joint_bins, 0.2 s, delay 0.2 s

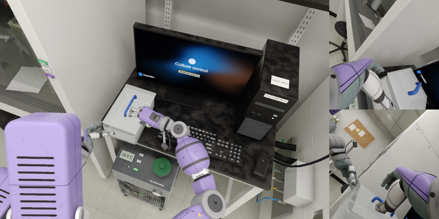R joints 90 39 -64 88 -45 40 106, 559 17 164, 22 67 -71, 1 73 68, 47, tips 15 13 125, 24 75 125, 6 75 125, -10 40 66. L joints 24 19 -19 137 -16 -75 131, 500 154 79, 83 -49 -27, -38 -85 37, 96, tips 15 12 123, 21 -102 126, 4 -106 126, -13 -107 121. Torso joints 442. Camera 71 -250 1016, 55 16 -82, 35 -94 5

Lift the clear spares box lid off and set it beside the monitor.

145 100 120 87 121 139 128 116 128 128 128 128 128 128 128 128 128 128 128 128 129 132 135 131 137 125 126 255 128 128 128 128 128 128 128 128 128 128 128 128 128
